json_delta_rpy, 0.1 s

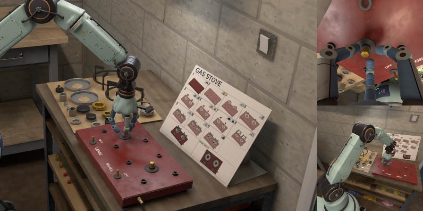R 464 -255 80, -3 6 -100, -95 -31 1, 33, tips 0 -31 146, 18 11 146, -18 10 147. Base. Camera -149 -1677 988, 42 79 -46, 90 -44 7

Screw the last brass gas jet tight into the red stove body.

{"arm": {"position": {"x": 1.2, "y": 1.4, "z": 0.1}, "rotation": {"roll": -0.5, "pitch": -0.2, "yaw": 0.0}, "grip": 0.19, "thumb": {"thumb_x": 0.0, "thumb_y": -1.0, "thumb_z": 0.0}, "middle": {"middle_x": 0.3, "middle_y": -1.3, "middle_z": -0.1}}}
